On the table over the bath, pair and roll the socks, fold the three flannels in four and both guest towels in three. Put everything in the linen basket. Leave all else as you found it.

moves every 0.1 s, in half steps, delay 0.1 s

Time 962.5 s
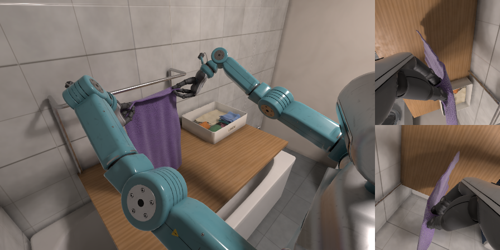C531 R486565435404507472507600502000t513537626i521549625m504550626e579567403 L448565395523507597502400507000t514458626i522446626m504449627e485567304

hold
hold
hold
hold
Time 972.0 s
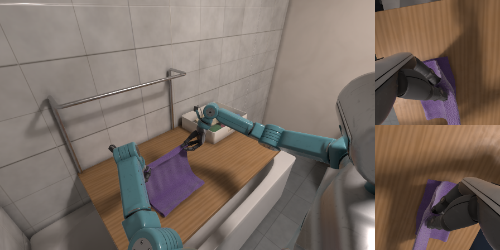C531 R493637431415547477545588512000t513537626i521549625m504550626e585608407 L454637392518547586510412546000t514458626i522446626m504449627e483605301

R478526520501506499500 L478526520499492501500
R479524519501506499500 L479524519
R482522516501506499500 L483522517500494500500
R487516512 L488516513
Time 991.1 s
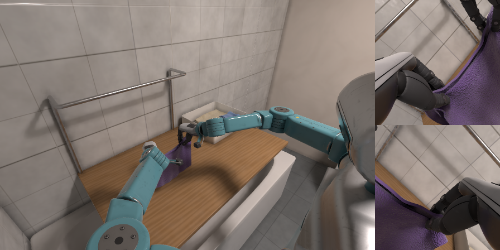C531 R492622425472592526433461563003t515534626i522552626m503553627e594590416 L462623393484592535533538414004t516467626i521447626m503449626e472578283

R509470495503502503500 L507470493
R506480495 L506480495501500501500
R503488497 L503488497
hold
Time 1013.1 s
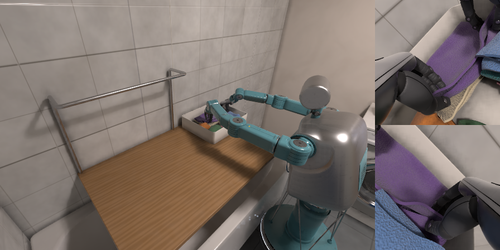C531 R572672590497600503433495574027t515525624i521568626m504567626e660632551 L539672560510599511532507406028t515475624i521432627m504432625e566629464

Rm500504500 L499498501i500498499m500497500
L500498503497500500500m500501500
R499500501 Li500501500
L499500501
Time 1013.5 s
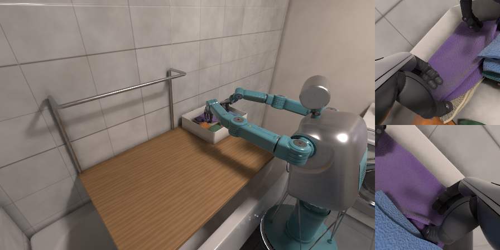C531 R572672591497600503433496574037t515521624i521573625m504573626e659632550 L539672560510599510532506405037t515479624i521427625m505427625e567629465

R497498500499500499500
L500500500
R500500500500500500500
hold
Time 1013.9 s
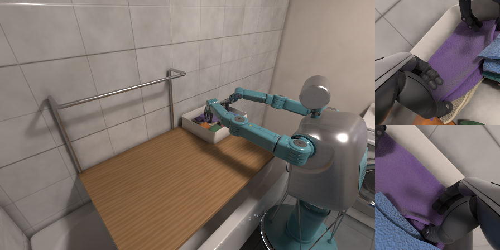C531 R571671591498600502433497574037t515521624i521573625m504573626e658631550 L539672560510599510532506405036t515479624i521428625m505427625e567629465

hold
hold
R500490500 L500490500
R501476499 L500476500
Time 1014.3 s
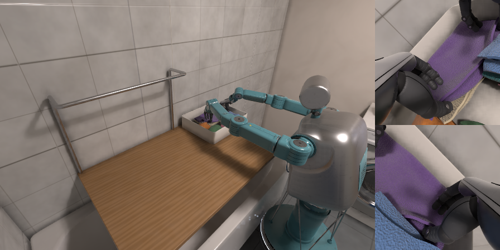C531 R572671591498600502433497574037t515521624i521573625m504573626e659631550 L539671560510599510532506405036t515479624i521428625m505427625e567628465

R501462499501500501500 L501464499501500501500
R503456497 L504456496
R503452495501500501500 L503450495503500500500
R506450492 L506450492
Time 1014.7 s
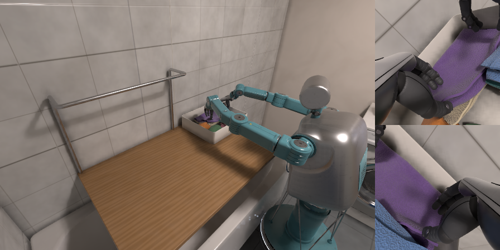C531 R572662590497600503433495574037t515521624i521573625m504573626e659627550 L539662559509599511532507406036t515479624i521428625m505427625e566624464

R508450488 L508450485e484466479
R510452481 L511452482
R514454477 L511454477
R516456475 L514458474
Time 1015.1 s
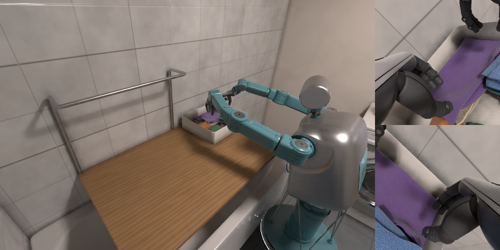C531 R574652586496600504433495574037t515521624i521573625m504573626e662623552 L542651556509599511532508406036t515479624i521428625m505427625e563618458

R517458474 L517458474
R519460473497500497500 L519460473497500497500
R519462470496500496500 L521460470495500497500
R520462469496500496500 L522464467495500497500
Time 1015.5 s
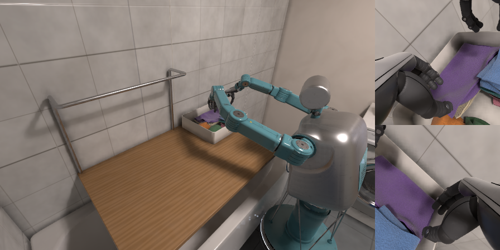C531 R578643580498600502433497574037t515521624i521573625m504573626e665619553 L545643549510599510532506406036t515479624i521428625m505428625e559613452

R524466467496500496500e515476505 L523466469496500496500
R526468466496500496500 L524468467
R526472466 L526470466496502496500
R525474465497500497500 L525474465e492478473
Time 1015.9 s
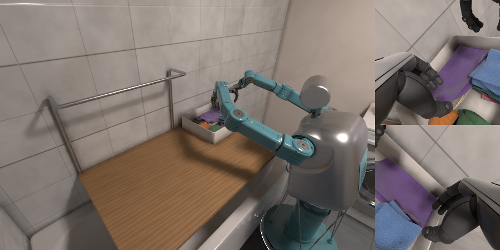C531 R584636573500600500433500574037t515521624i521573625m504573626e668615555 L551636542513599507532503405036t515479624i521428625m505428625e557609446

R523478469495500497500 L524478467496500496500
R521480470 L521482470
R518486478497500497500 L518488478
R512492487 L511492485497500500500
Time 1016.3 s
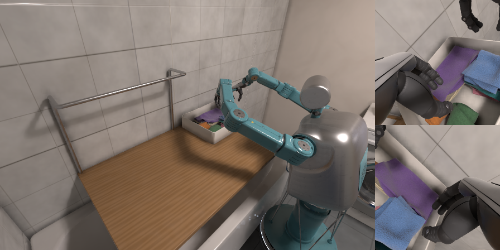C531 R588632567502600498433503574037t515521624i521573625m504573626e670613556 L555632536515599506532501405036t515479624i521428625m505428625e555606440

R506496492 L506496492
L503498497499500499500
L500500500
hold
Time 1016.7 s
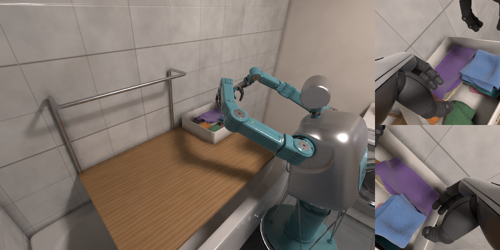C531 R589631566502600498433503574037t515521624i521573625m504573626e671613556 L556631535515599505532500405036t515479624i521428625m505428625e555605440

hold
hold
hold
R499500499
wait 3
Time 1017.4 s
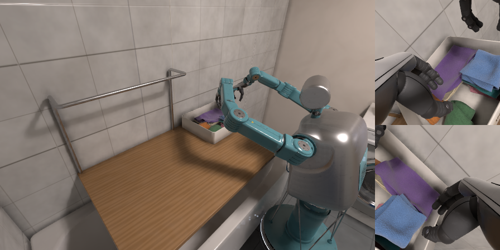C531 R589631566502600498433503574037t515521624i521573625m504573626e670613556 L556631535515599505532500405036t515479624i521428625m505428625e555605440

R507500496 L491500492503502503500
R516502491500498500500 L478500482503506506500
R523500487501498501500 L466502471504508507500
R529500485501498501500 L458502465505510509500
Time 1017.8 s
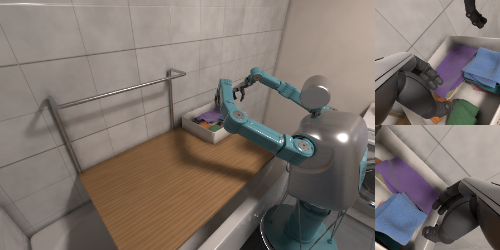C531 R592631564502600498432503574037t515521624i521573625m504573626e673613557 L552631531512599506529502404036t515479624i521428625m505428625e553606436

R532500482501498501500 L451504463506510513500
R534500481501496501500 L448506463506510513500e484512455
R535500479 L447508464506512513500e485514457
R535500479500498500500e528498513 L445508466508512512500e488518463
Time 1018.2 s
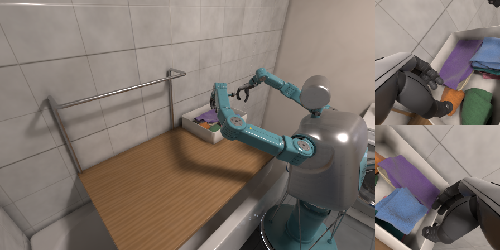C531 R599631560500600499431501572037t515521624i521573625m504573626e679615561 L541632524503599511520510403036t515479624i521428625m505428625e549609427

R532500479501496501500 L444510467508512509500e488520463
R534500478 L444508467509510508500
R534504478500498500500 L442514471511510506500
R531506480500498500500 L439518477513510502500
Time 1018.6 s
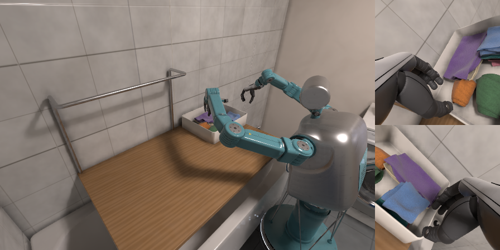C531 R606631555499600501429499571037t515521624i521573625m504573626e685615563 L528635517498598518512518402036t515479624i521428625m505428625e547615419

R532508482 L439520480511510501500
R531510480501498501500e531494507 L440524481511510501500
R529512482e535486506 L441526485513510502500
R529512482500498500500e528490504 L440526487513510502500
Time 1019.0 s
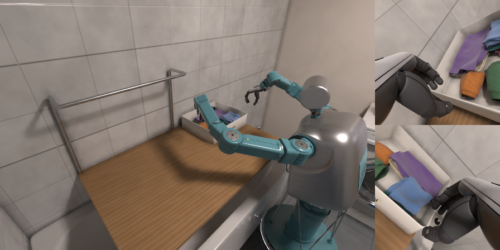C531 R613634551498600502429497570037t515521624i521573625m504573626e691615565 L515639514499596527504527404036t515479624i521428625m505428625e545621417

R525512483500498500500 L445526490511508501500
R521510487500498500500 L455524495508506500500
R515508489 L466516495506506500500
R512506492500498500500 L476510497504504502500
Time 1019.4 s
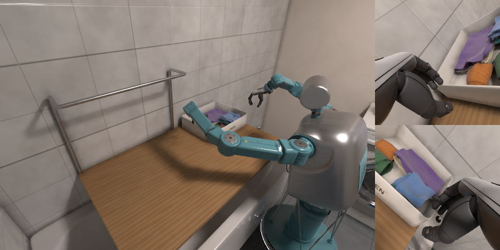C531 R617636548498600502428497569037t515521624i521573625m504573626e695615566 L505644512501594533499533406036t515479624i521428625m505428625e545625421

L487506501
R501500499
L500500500
hold
Rt500498500i500502501m500502500 L501500499t500503500i500497500m500497500
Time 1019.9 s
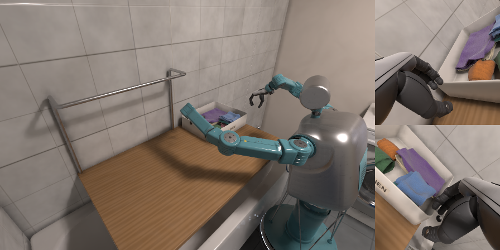C531 R618636547498600502427497568037t515521624i521573625m504573626e695615566 L504645512501594534498534406036t515479624i521428625m505428625e546626422

R501498499t500492500i500508501m500508500 L507498493t500508500i500491500m500492500
R503498497t500487500i500513500m500513500 L514494485497498500500t500514500i500486500m500487500
R506496495t500483500i500516500m500516500 L523492477496496498500t500517500i500484500m500484500
R507494496t500482500i500517500m501517500 L530490473494494500500t500518500i500483500m500483500
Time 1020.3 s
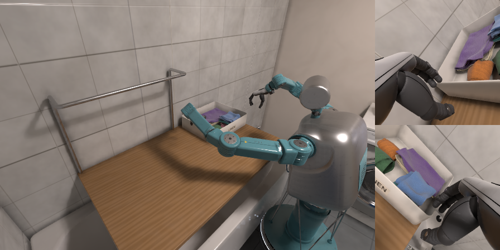C531 R618636547498600502427497568057t515511625i521583626m504583626e695615566 L506644510500594533499533406058t515489625i521416626m504417625e545626417

R509494495t500482499i500514500m501517499 L534490469494494500500t500517499i500485500m500483500
R509494495t500485498i500514498m500515499 L536488468493494498500t500514498i500490499m500485500
R507494493 L536488468493494498500i500493499e504486453
R507494493500498500500m500504500 L536488468493496498500i500496499e507486454
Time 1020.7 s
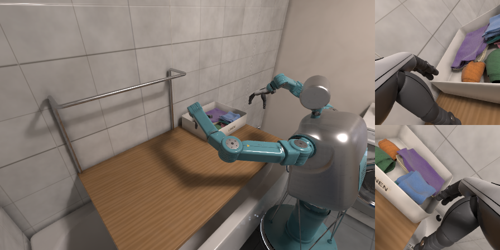C531 R620634546498600502427497568096t515489623i521604625m504604625e696614566 L513642504499596529504529404096t515510623i521399626m504396626e545624406

R509494495 L534488467495496497500
R509494495e511484498 L536490468495494497500t500501500
R509494495e514482498 L536490468494494500500
R507494493e511484498 L534488467494494500500
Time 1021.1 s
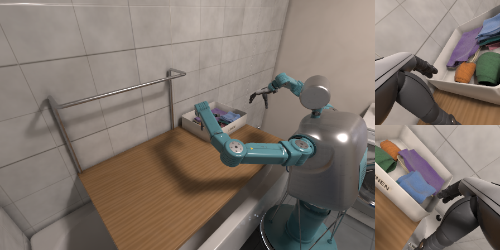C531 R622633545497600502427497568096t515487623i521606624m504606625e698612565 L521640496499597525508525403096t515512623i521396625m504394625e546622398

R507494493e509486498 L534488467493494498500
R509494495500498500500e507494499 L534490469493494498500
R509494495 L534488469493494498500
R509494495 L536488468493496498500
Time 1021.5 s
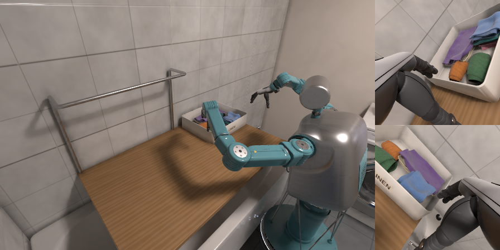C531 R624632543497600502426497567096t515487623i521606624m504606625e700610565 L528637489498598520513520403096t515512623i521396625m504394625e548621391

R507496493 L536490468494496500500
R507494493 L536490468494494500500
R507492493 L534486467493494498500
R509492495500498500500 L536486468493494498500
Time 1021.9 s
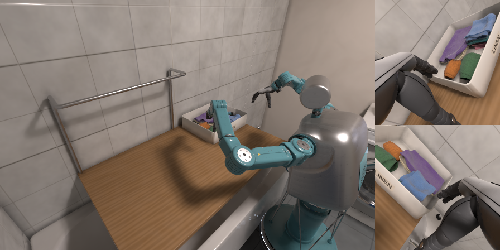C531 R625631542497600502426497567096t515487623i521606624m504606625e700610565 L536635482497599516517516403096t515512623i521396625m504394625e550620385

R509494495 L534490469493494498500
R509494495 L534490469494494500500
R506494495e506488497 L531490472494496500500
R506496495e510484496 L528490475494496500500e506498489
